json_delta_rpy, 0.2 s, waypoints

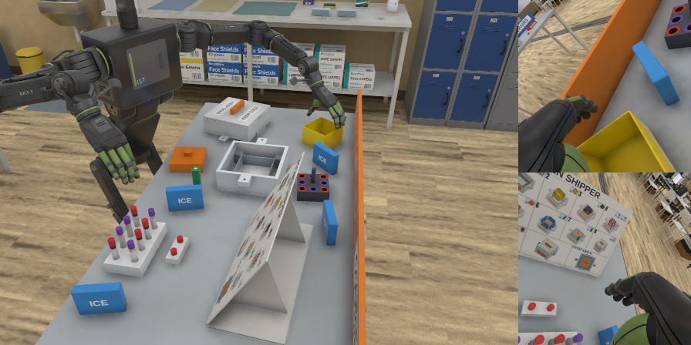R 467 -391 297, 0 1 -100, 100 0 0, 96, tips 15 -12 123, 21 106 124, 4 106 125, -13 107 122, -28 104 102. L 543 450 105, 0 0 -100, -99 12 0, 96, tips 15 27 114, 21 -121 114, 4 -121 116, -13 -122 112, -28 -116 93. Base. Camera 1288 -823 865, -53 63 -57, 77 64 -1

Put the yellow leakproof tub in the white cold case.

{"right": {"position": {"x": -0.1, "y": -0.2, "z": 0.0}, "thumb": {"thumb_x": -0.1, "thumb_y": 0.1, "thumb_z": 0.0}, "ring": {"ring_x": 0.0, "ring_y": -0.1, "ring_z": 0.0}}, "left": {"position": {"x": -2.4, "y": 3.0, "z": -7.2}, "thumb": {"thumb_x": -0.1, "thumb_y": 0.2, "thumb_z": -0.2}, "index": {"index_x": -0.1, "index_y": -0.2, "index_z": -0.1}, "middle": {"middle_x": 0.0, "middle_y": 0.8, "middle_z": 0.2}, "ring": {"ring_x": -0.1, "ring_y": -0.6, "ring_z": -0.4}, "little": {"little_x": -0.1, "little_y": -1.9, "little_z": -2.1}}, "base": {"forward": 0.0, "left": -0.1, "turn_left": 0.0}}
